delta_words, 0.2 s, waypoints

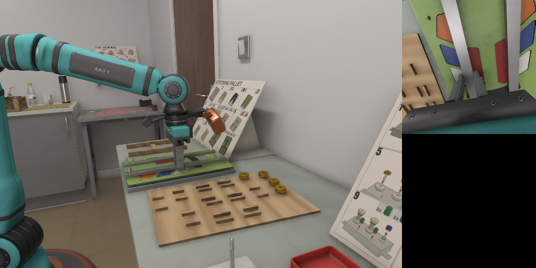R -79 272 758, 0 100 0, -34 0 94, 22. Camera 310, -1 24 97, 100 4 0

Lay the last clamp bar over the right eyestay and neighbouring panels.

R down 2 tipaway 0 open 10
